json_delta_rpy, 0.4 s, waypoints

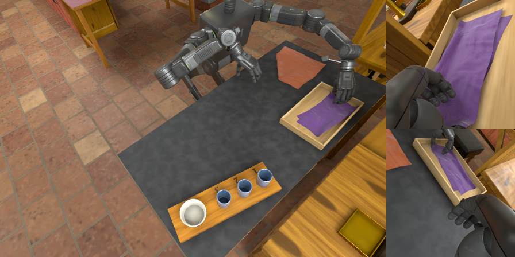R 381 -199 176, 0 1 -100, 88 47 0, 70, tips 15 4 125, 21 89 126, 3 89 126, -13 90 122, -27 92 108. L 701 112 27, 7 -8 -99, -65 75 -11, 42, tips 15 -19 124, 21 -76 125, 4 -76 125, -12 -76 122, -28 -78 109. Base. Camera 889 -853 892, -50 30 -81, 63 77 -10

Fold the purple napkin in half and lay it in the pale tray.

{"right": {"position": {"x": 0.2, "y": 0.0, "z": -0.1}, "thumb": {"thumb_x": 0.1, "thumb_y": 0.1, "thumb_z": 0.0}, "index": {"index_x": -0.1, "index_y": -0.4, "index_z": 0.0}, "middle": {"middle_x": 0.0, "middle_y": 0.2, "middle_z": 0.0}, "ring": {"ring_x": 0.0, "ring_y": 0.2, "ring_z": 0.0}, "little": {"little_x": 0.3, "little_y": -0.4, "little_z": -0.2}}, "left": {"position": {"x": -0.6, "y": -1.9, "z": -1.5}, "rotation": {"roll": 0.7, "pitch": 1.0, "yaw": 0.0}, "grip": 0.40, "thumb": {"thumb_x": 0.3, "thumb_y": -2.7, "thumb_z": 0.0}, "index": {"index_x": -0.3, "index_y": 1.8, "index_z": 0.0}, "middle": {"middle_x": 0.0, "middle_y": 1.1, "middle_z": 0.3}, "ring": {"ring_x": 0.0, "ring_y": 3.8, "ring_z": 0.0}, "little": {"little_x": 0.0, "little_y": 4.0, "little_z": 0.0}}, "base": {"forward": -0.1, "left": -0.1, "turn_left": 0.0}}
